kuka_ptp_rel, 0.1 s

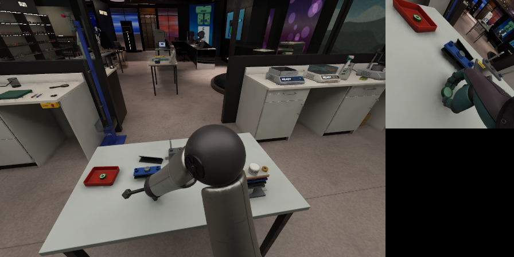R joints -18 25 11 117 -82 18 98, 497 189 16, 0 0 -100, 100 7 0, 24, tips 15 28 124, 24 67 125, 6 67 125, -10 40 61, -21 40 55. Torso joints 586. Base. Camera 28 131 673, 81 -22 -54, -26 -97 0

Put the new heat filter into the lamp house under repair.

PTP_REL {A1 0.10, A2 -0.18, A3 0.17, A4 0.02, A5 0.49, A6 0.09, A7 -0.48}
GRIP(9.8)
